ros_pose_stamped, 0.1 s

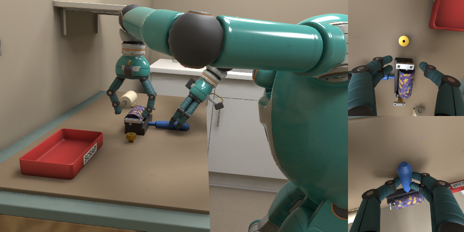R 399 91 34, 51 22 -83, -10 97 20, 18, tips 0 -19 145, 12 19 146, -12 15 145. L 508 192 86, -1 0 -100, 99 14 -1, 57, tips 0 38 145, 12 -36 146, -12 -37 147. Base. Camera 254 934 309, 17 -94 -29, -98 -20 7
right_pose: {position: {x: 0.3993, y: 0.0915, z: 0.0345}, orientation: {x: -0.018, y: 0.956, z: 0.112, w: 0.271}}
right_gripper: {position: 0.0182}
right_thumb: {thumb_x: 0.0000, thumb_y: -0.0186, thumb_z: 0.1451}
right_index: {index_x: 0.0115, index_y: 0.0185, index_z: 0.1460}
right_middle: {middle_x: -0.0115, middle_y: 0.0148, middle_z: 0.1451}
left_pose: {position: {x: 0.5076, y: 0.1918, z: 0.0855}, orientation: {x: -0.656, y: -0.755, z: 0.001, w: 0.004}}
left_gripper: {position: 0.0571}
left_thumb: {thumb_x: 0.0000, thumb_y: 0.0377, thumb_z: 0.1453}
left_index: {index_x: 0.0115, index_y: -0.0364, index_z: 0.1463}
left_middle: {middle_x: -0.0115, middle_y: -0.0367, middle_z: 0.1467}
base: {forward: 0.0000, left: 0.0000, turn_left: 0.000}

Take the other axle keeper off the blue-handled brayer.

right_pose: {position: {x: 0.3992, y: 0.0916, z: 0.0343}, orientation: {x: -0.019, y: 0.956, z: 0.113, w: 0.271}}
right_gripper: {position: 0.0033}
right_thumb: {thumb_x: 0.0000, thumb_y: -0.0087, thumb_z: 0.1420}
right_index: {index_x: 0.0115, index_y: 0.0070, index_z: 0.1416}
right_middle: {middle_x: -0.0115, middle_y: 0.0103, middle_z: 0.1437}
left_pose: {position: {x: 0.5103, y: 0.1804, z: 0.0845}, orientation: {x: -0.716, y: -0.698, z: 0.001, w: 0.004}}
left_gripper: {position: 0.0573}
left_thumb: {thumb_x: 0.0000, thumb_y: 0.0379, thumb_z: 0.1453}
left_index: {index_x: 0.0115, index_y: -0.0368, index_z: 0.1464}
left_middle: {middle_x: -0.0115, middle_y: -0.0370, middle_z: 0.1460}
